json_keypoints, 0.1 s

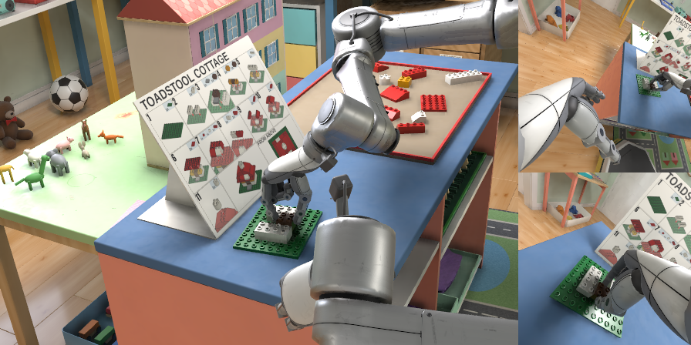R 639 -96 36, 0 0 -100, 91 -41 0, 13, tips 15 31 134, 16 72 135, 7 49 67, -11 47 60. L 603 299 176, -53 -63 -57, -83 25 50, 104, tips 9 10 133, 25 -112 135, 6 -113 135, -11 -113 131. Base. Camera 719 974 716, -3 -88 -48, -100 7 -7
{"right": {"points": [638.2, -96.9, 156.5, 623.2, -89.6, 36.5, 653.8, -103.2, 36.5], "thumb": [15.3, 30.7, 133.7], "index": [15.9, 71.9, 135.2], "middle": [7.1, 48.8, 67.5], "ring": [-10.7, 46.8, 60.2]}, "left": {"points": [667.2, 373.6, 244.4, 552.0, 313.9, 206.9, 654.5, 283.2, 144.9], "thumb": [8.8, 9.9, 133.1], "index": [24.9, -112.4, 134.8], "middle": [6.5, -112.6, 135.3], "ring": [-11.4, -113.1, 131.3]}, "base": [0.0, 0.0, 0.000]}

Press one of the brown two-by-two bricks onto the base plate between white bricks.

{"right": {"points": [638.3, -97.4, 154.2, 629.2, -92.8, 34.2, 647.8, -101.1, 34.2], "thumb": [22.3, 60.7, 122.7], "index": [20.9, 41.9, 123.2], "middle": [7.1, 48.1, 68.1], "ring": [-10.7, 46.1, 60.5]}, "left": {"points": [667.4, 373.7, 244.2, 552.2, 314.0, 206.9, 654.7, 283.3, 144.8]}, "base": [-0.1, 0.0, 0.000]}
